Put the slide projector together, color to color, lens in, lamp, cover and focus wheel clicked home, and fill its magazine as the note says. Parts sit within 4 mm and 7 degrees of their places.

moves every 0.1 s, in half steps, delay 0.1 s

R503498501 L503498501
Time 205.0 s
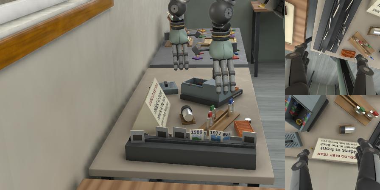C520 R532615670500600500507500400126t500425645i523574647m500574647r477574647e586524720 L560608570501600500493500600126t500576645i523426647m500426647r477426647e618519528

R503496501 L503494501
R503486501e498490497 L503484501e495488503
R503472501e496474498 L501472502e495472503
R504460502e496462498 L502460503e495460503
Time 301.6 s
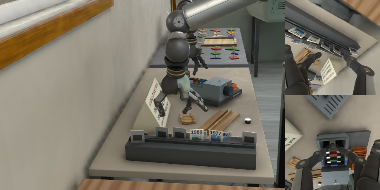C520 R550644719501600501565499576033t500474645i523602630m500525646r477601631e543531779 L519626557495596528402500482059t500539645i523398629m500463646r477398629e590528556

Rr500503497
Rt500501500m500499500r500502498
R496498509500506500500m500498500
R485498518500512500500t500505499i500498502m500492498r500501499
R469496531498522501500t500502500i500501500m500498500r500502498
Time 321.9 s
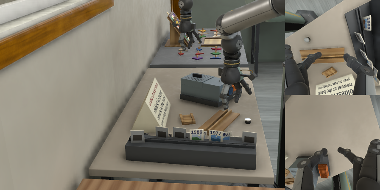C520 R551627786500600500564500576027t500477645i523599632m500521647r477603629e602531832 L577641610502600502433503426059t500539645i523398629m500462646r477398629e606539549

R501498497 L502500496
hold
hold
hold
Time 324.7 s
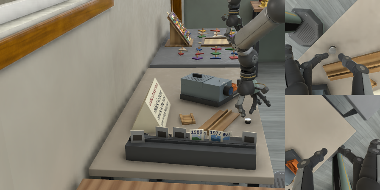C520 R619627810499600499582501557027t500477645i523599632m500521647r477603629e680531843 L599662633503600502416504445028t500525644i523399630m500480646r477402634e609549572

L502502499r500496496
L504510500m500498500
L504520500r500499499
L504528500r500498498
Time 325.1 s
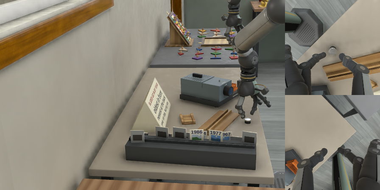C520 R619627810499600499582501557027t500477645i523599632m500521647r477603629e680531843 L599664633503600502416504445035t500527645i523398629m500475647r477400632e609549572

L503528498e492510509
L502520499r500497497e493504504
L502510499e497502502
hold
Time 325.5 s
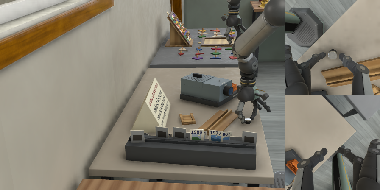C520 R619627810499600499582501557027t500477645i523599632m500521647r477603629e680531843 L600669633503600502416504445035t500527645i523398629m500474647r477400632e607551573

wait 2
Lt500496500m500503500r500497497
Lt500495500m500507500
Lt500495500m500510500
Lt500495500m500505500r500497497
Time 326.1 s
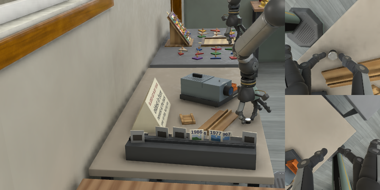C520 R619627810499600499582501557027t500477645i523599632m500521647r477603629e680531843 L600670633503600502416504445030t500525645i523398629m500477647r477400632e607552574

Lt500495500m500505500
Lt500498499m500503499
Lt500495498i500503502m500510497r500498498
Lt500492497i500505504m500515494r500501501
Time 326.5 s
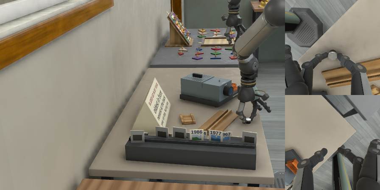C520 R619627810499600499582501557027t500477645i523599632m500521647r477603629e680531843 L600670633503600502416504445022t500521645i523398629m500482647r477401633e608552574

Lt500490496i500506505m500517493r500504504
Lt500489496i500506505r500506504
Li500506505m500516494r500506504
Li500507505r500507504
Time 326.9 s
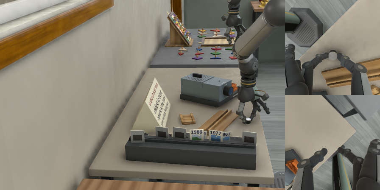C520 R619627810499600499582501557027t500477645i523599632m500521647r477603629e680531843 L600670633503600502416504445019t500520645i523405635m500483646r477407637e608552574

Li500507504r500507504
L502496499i500507504r500507504
L500490500i500507504r500507504
L500476500i500506503r500507504
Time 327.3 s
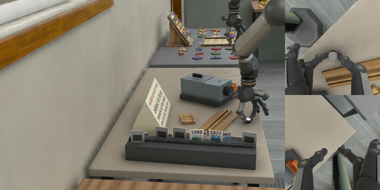C520 R619627810499600499582501557027t500477645i523599632m500521647r477603629e680531843 L600669633503600502416504445019t500520645i523413640m500483646r477415641e607551574

L502458499i500506503r500506503
L500442507500504500500i500505503
L495430519500508500500
L488426539500514500500i500504502
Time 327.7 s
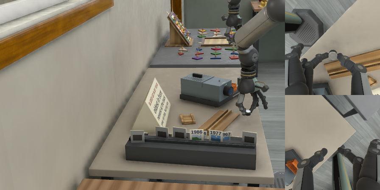C520 R619627810499600499582501557027t500477645i523599632m500521647r477603629e680531843 L599659635503600502415504447019t500520645i523419644m500483646r477421645e609548572

L481430559500520500500
L475442581500528500500e427482562
L470456600500536500500
L467464611499542498500
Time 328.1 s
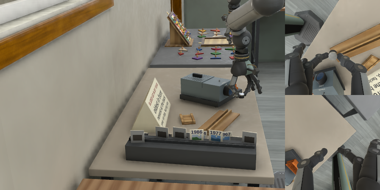C520 R619627810499600499582501557027t500477645i523599632m500521647r477603629e680531843 L595645649503600502407503463019t500520645i523422645m500483646r477422645e599544579

L467468616499544498500e417478617
L467470616500542500500e427466627
L465474612501542502500e444472624
L470480600501538502500e462484607
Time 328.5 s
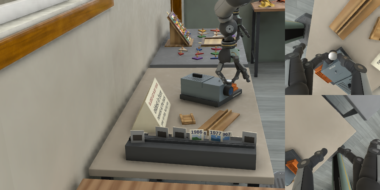C520 R619627810500600499582501557027t500477645i523599632m500521647r477603629e680531843 L586639674504600499400504495019t500520645i523423645m500483646r477422645e581539604

L474490584501532502500e475492586
L482500561502522499500
L488504539502514499500
L494506522501510502500
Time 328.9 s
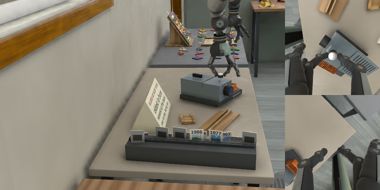C520 R619627810499600499582501557027t500477645i523599632m500521647r477603629e680531843 L581637691504600499401504516019t500520645i523423645m500483646r477422645e575537624

L500508507501504502500
L502506499
hold
hold
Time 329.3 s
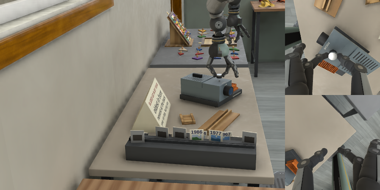C520 R619627810499600499582501557027t500477645i523599632m500521647r477603629e680531843 L580639693503600499402503519019t500520645i523423645m500483646r477422645e574538628

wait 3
L502502496499500503500
L504506495
L504508495
L501510497
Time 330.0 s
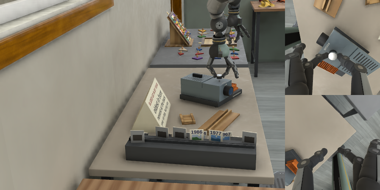C520 R619627810499600499582501557027t500477645i523599632m500521647r477603629e680531843 L580639693502600498402502519019t500520645i523423645m500483646r477422645e574538628

L501510497
L501510497
L502508499
L502506499
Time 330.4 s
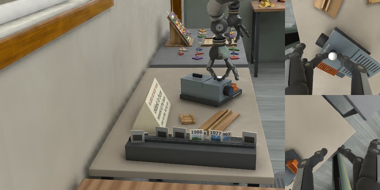C520 R619627810499600499582501557027t500477645i523599632m500521647r477603629e680531843 L580642692502600498402503519019t500520645i523423645m500483646r477422645e575540628

hold
hold
hold
Lt500495498m500508497
Lt500501500m500501500
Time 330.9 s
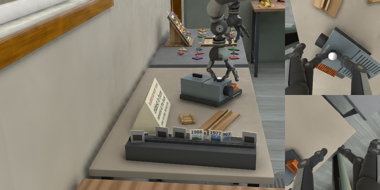C520 R619627810499600499582501557027t500477645i523599632m500521647r477603629e680531843 L580643693502600498402502519019t500520645i523423645m500483646r477422645e575540628

Lm500499500
hold
L502500496t500501500m500499500
hold
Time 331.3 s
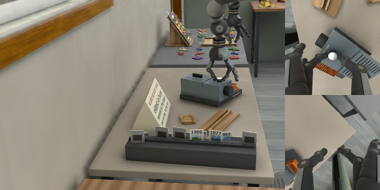C520 R619627810499600499582501557027t500477645i523599632m500521647r477603629e680531843 L580643693502600498402502519023t500522645i523423645m500481647r477422645e575540628

Lt500505500i500498499m500495500r500498499
Lt500506500i500488494m500493500r500487493
Li500483491r500484491
Lt500502500i500486492m500497500r500485490
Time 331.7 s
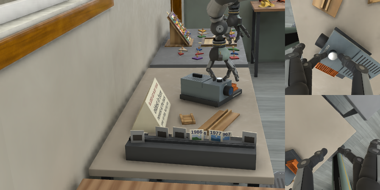C520 R619627810499600499582501557027t500477645i523599632m500521647r477603629e680531843 L580643692502600498402502519031t500525645i523419643m500477647r477418643e575540628

Li500487491r500488491
Li500491493r500491493
L502490499501500502500i500493494
L500472500502500503500
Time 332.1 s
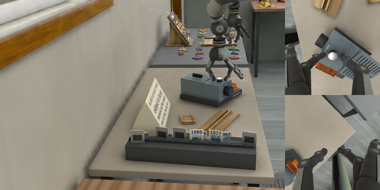C520 R619627810499600499582501557027t500477645i523599632m500521647r477603629e680531843 L580643692502600498402502519036t500528645i523401632m500474647r477400632e575540628

L499468498502500503500r500499499
Li500497497
hold
R501498497
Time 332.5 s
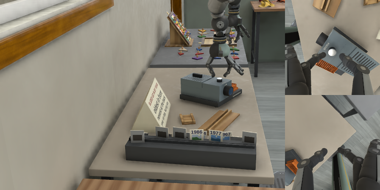C520 R619627810499600499582501557027t500477645i523599632m500521647r477603629e680531843 L580638693500600499402500519036t500528645i523400632m500474647r477398630e575538627

Lr500498498
Lt500497500i500498498m500504500r500498498
Lt500495500m500505500
L503498498501500502500m500505500
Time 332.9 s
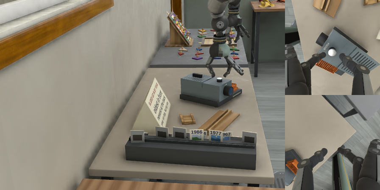C520 R619627810499600499582501557027t500477645i523599632m500521647r477603629e680531843 L580639693500600499402500519034t500527645i523400631m500475647r477399631e575538627

Lt500495500i500497497m500505500r500498498
L501498497t500495500m500505500
Lt500495500m500505500
Lt500495500m500505500
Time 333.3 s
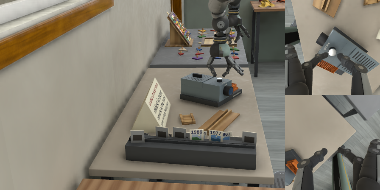C520 R619627810499600499582501557027t500477645i523599632m500521647r477603629e680531843 L580638693500600500402500519023t500521645i523401632m500481647r477400631e575538627

Lt500495500m500505500
Lt500495500m500505500
Lt500495500m500505500
Lt500495500m500505500
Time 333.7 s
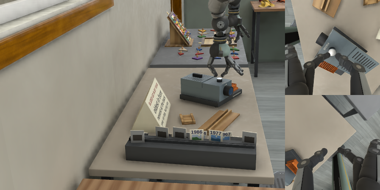C520 R619627810499600499582501557027t500477645i523599632m500521647r477603629e680531843 L580638693500600500402500519011t500516645i523401632m500487647r477400631e575538627

Lt500495500m500506500
Lt500495500m500506500
Lt500495500
L502502499t500495500
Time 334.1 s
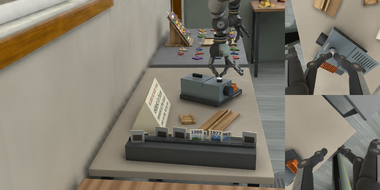C520 R619627810499600499582501557027t500477645i523599632m500521647r477603629e680531843 L580638693500600500402500519000t500511645i523401632m500493647r477400631e575538627

L502506499t500497499i500497497m500506497r500498498
L502510496t500496498i500501500m500508496r500502501
L502512496i500501501m500507497r500503502
L502514496t500494497m500511495
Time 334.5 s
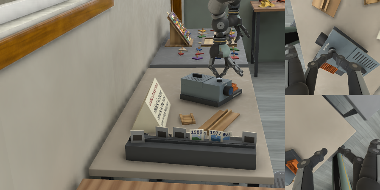C520 R619627810499600499582501557027t500477645i523599632m500521647r477603629e680531843 L580640693500600500402500519000t500508645i523402633m500495647r477401632e575539627

L502520496t500486494i500500499m500522489r500499500
L502524496t500480489i500503502m500531480r500501500
L501526495499500498500i500505504m500530481r500502501
L504526495i500507504r500506504
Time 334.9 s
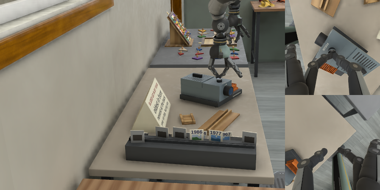C520 R619627810499600499582501557027t500477645i523599632m500521647r477603629e680531843 L580640693499600500402499519000t500508644i523405635m500496646r477406636e575539627

Li500507504r500507504
Li500506504r500507504
Li500507504r500507504
Li500507504r500507504
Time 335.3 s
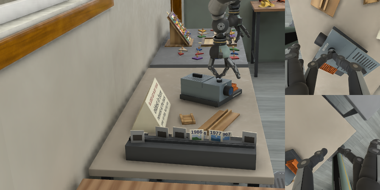C520 R619627810499600499582501557027t500477645i523599632m500521647r477603629e680531843 L580640693499600500402499519000t500507643i523412640m500496645r477414641e575539627

L504512495i500504502r500506503
L504486495i500503502
L504470495i500503501r500503501
L502470496i500502501
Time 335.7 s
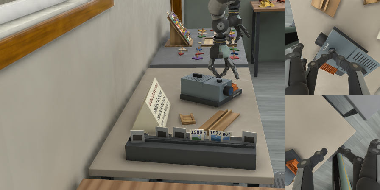C520 R619627810500600499582501557027t500477645i523599632m500521647r477603629e680531843 L580639693500600499402500519000t500507644i523418644m500496646r477420644e575539627

L505482497
L503492498i500502500
Li500501500
Li500502500
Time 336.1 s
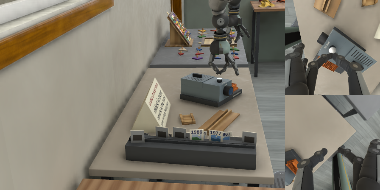C520 R619626810499600499582501557027t500477645i523599632m500521647r477603629e680531843 L580635693500600500402500519000t500507644i523421645m500496646r477422645e575536626

hold
L501498490500498500500t500487494i500507503m500522488r500506502e500492500
L499498478500494500500t500493497i500507503m500512494r500507503
L494500457502488499500t500500499m500503499r500507503
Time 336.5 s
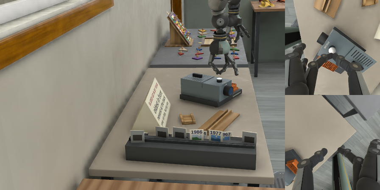C520 R619627810500600499582501557027t500477645i523599632m500521647r477603629e680531843 L580635692500600499402500519000t500508644i523424645m500496646r477424645e575536626

L490502430502482499500t500500499i500495498m500503499r500495498
L483502402502474499500i500488495m500503499r500488495
L479502383501468497500i500486494r500486493
L478504377501464497500i500489494r500489494
